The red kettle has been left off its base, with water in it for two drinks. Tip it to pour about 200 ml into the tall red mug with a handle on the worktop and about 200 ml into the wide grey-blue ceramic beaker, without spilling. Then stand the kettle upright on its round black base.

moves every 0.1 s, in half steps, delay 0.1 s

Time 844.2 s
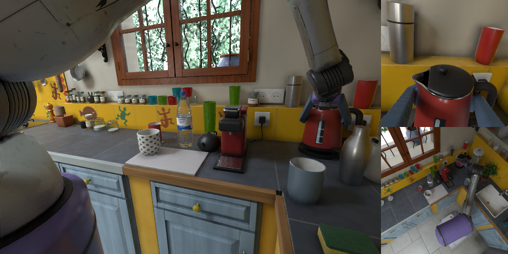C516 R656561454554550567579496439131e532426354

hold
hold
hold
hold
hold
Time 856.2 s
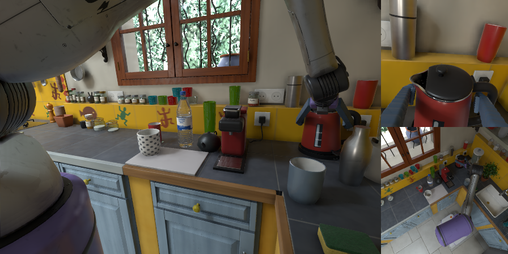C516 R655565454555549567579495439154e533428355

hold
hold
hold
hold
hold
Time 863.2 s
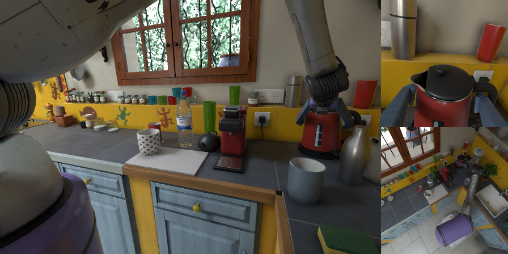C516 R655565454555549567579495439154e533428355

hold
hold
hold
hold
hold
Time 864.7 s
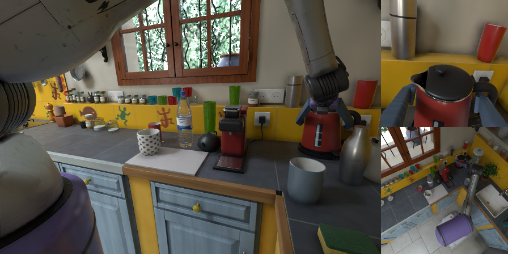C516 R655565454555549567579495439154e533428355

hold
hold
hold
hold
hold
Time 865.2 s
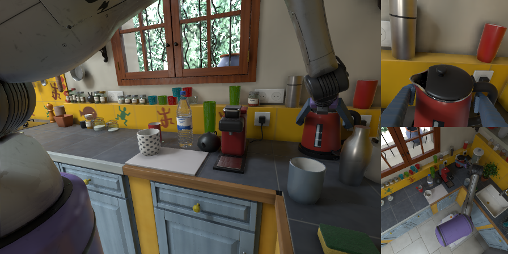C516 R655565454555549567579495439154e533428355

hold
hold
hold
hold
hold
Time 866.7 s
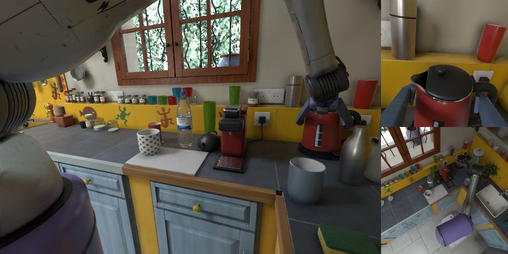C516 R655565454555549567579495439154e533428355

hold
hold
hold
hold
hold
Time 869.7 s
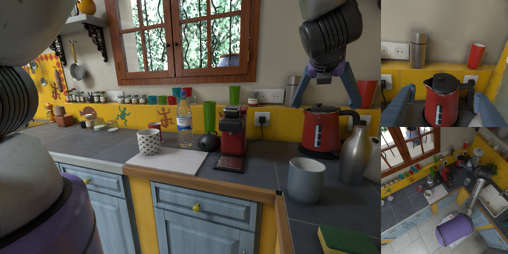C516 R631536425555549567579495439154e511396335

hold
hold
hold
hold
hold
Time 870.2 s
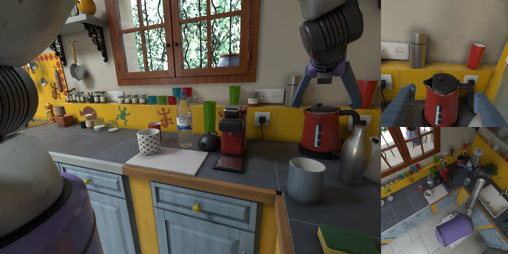C516 R631536425555549567579495439154e511396335

hold
hold
hold
hold
hold
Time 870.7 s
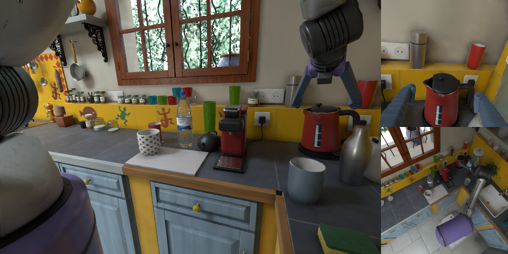C516 R631536425555549567579495439154e511396335

hold
hold
hold
hold
hold
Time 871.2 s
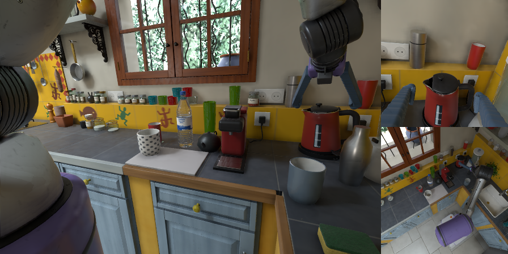C516 R631536425555549567579495439154e511396335

hold
hold
hold
hold
hold
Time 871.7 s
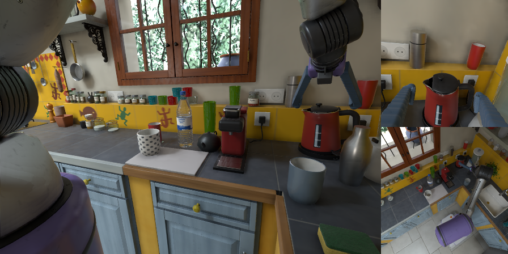C516 R631536425555549567579495439154e511396335

hold
hold
hold
hold
hold
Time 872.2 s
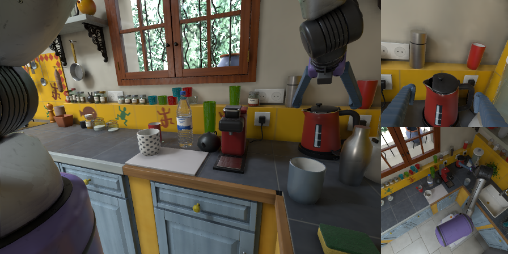C516 R631536425555549567579495439154e511396335

hold
hold
hold
hold
hold
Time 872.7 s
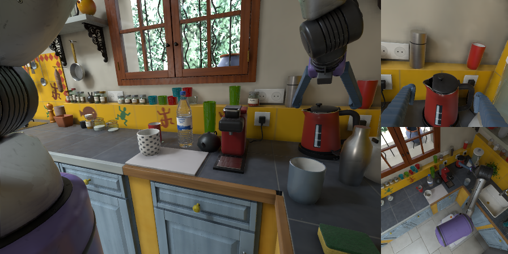C516 R631536425555549567579495439154e511396335

hold
hold
hold
hold
hold
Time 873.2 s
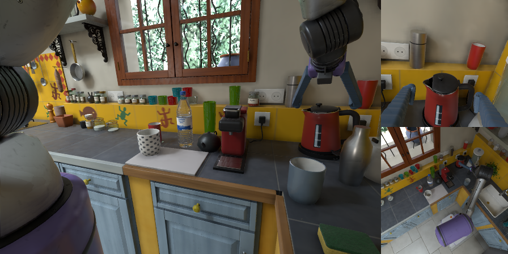C516 R631536425555549567579495439154e511396335

hold
hold
hold
hold
hold
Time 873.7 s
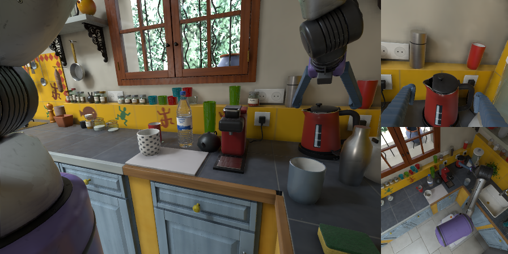C516 R631536425555549567579495439154e511396335

hold
hold
hold
hold
hold
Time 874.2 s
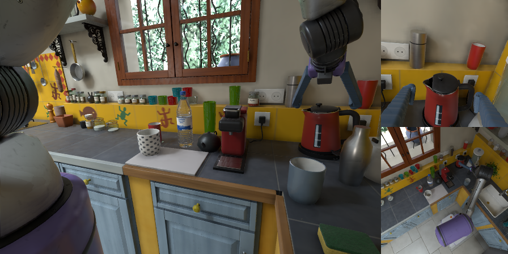C516 R631536425555549567579495439154e511396335

hold
hold
hold
hold
hold
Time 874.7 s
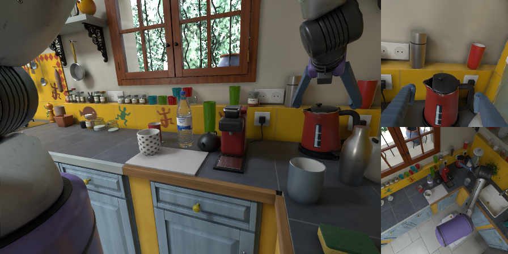C516 R631536425555549567579495439154e511396335

hold
hold
hold
hold
hold
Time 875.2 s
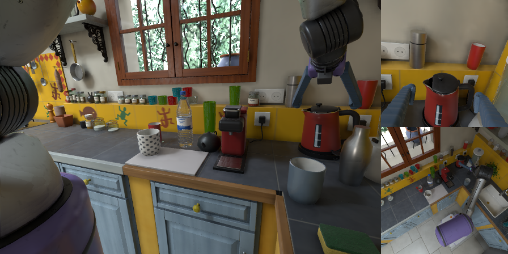C516 R631536425555549567579495439154e511396335

hold
hold
hold
hold
hold
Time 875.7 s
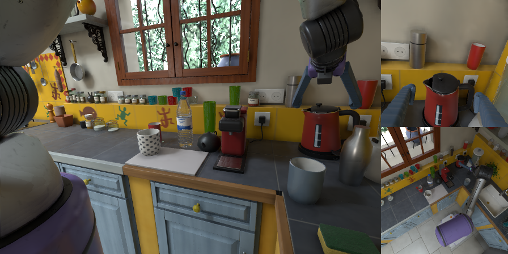C516 R631536425555549567579495439154e511396335

hold
hold
hold
hold
hold
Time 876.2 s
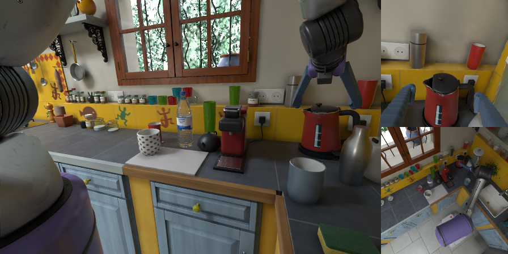C516 R631536425555549567579495439154e511396335

hold
hold
hold
hold
hold
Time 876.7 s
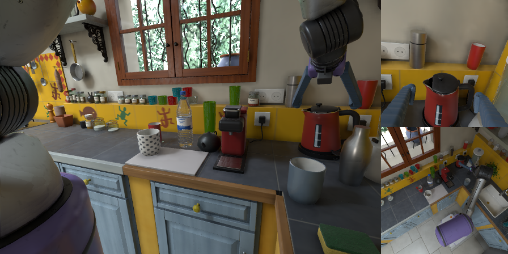C516 R631536425555549567579495439154e511396335

hold
hold
hold
hold
hold
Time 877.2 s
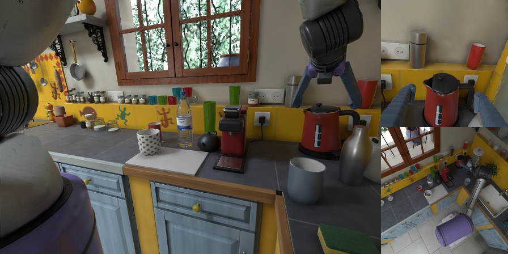C516 R631536425555549567579495439154e511396335

hold
hold
hold
hold
hold
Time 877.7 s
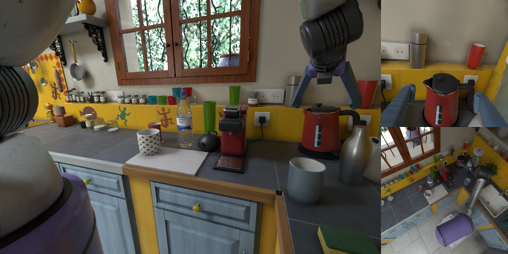C516 R631536425555549567579495439154e511396335

hold
hold
hold
hold
hold
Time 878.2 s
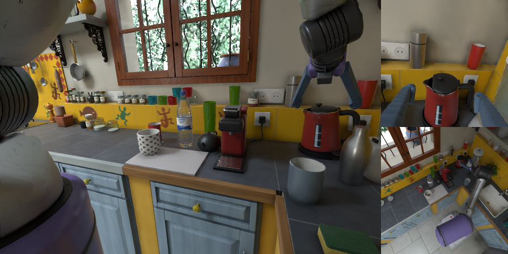C516 R631536425555549567579495439154e511396335

hold
hold
hold
hold
hold
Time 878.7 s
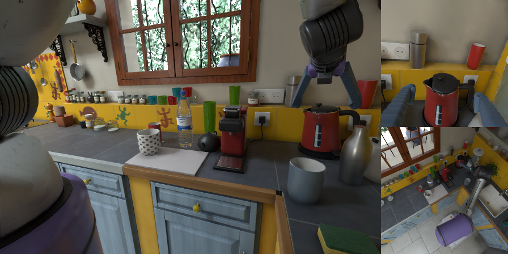C516 R631536425555549567579495439154e511396335

hold
hold
hold
hold
hold
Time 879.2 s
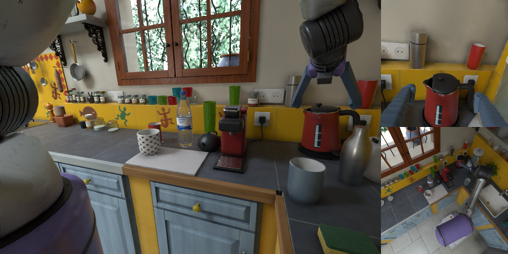C516 R631536425555549567579495439154e511396335

hold
hold
hold
hold
hold
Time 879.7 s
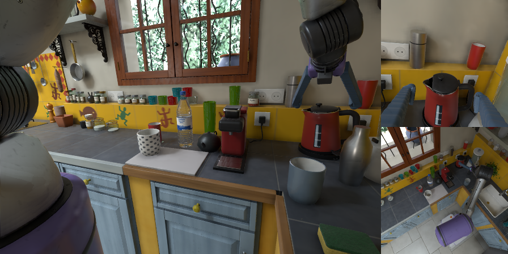C516 R631536425555549567579495439154e511396335

hold
hold
hold
hold
hold
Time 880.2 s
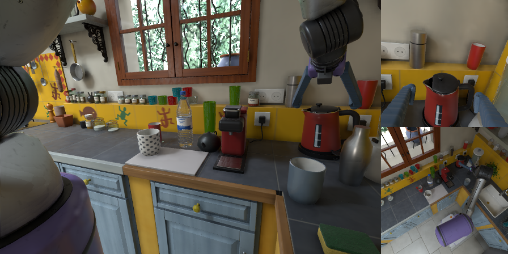C516 R631536425555549567579495439154e511396335

hold
hold
hold
hold
hold
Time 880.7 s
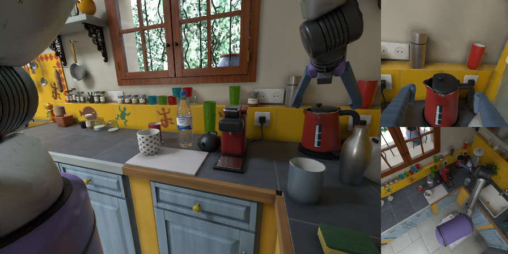C516 R631536425555549567579495439154e511396335

done
